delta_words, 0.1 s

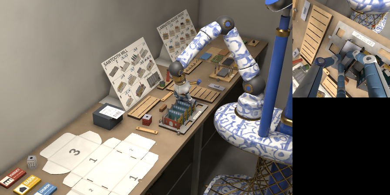R 204 1098 1756, 27 89 37, -47 46 -76, 21, tips 0 -9 147, 22 11 146, -19 10 146. Base. Camera 1180, -1 53 85, 100 1 0

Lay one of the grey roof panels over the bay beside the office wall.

R right 1 down 3 near 1 tipaway 1 ccw 1 tipleft 1 close 15t500512494i487493494m514492493 B500500500
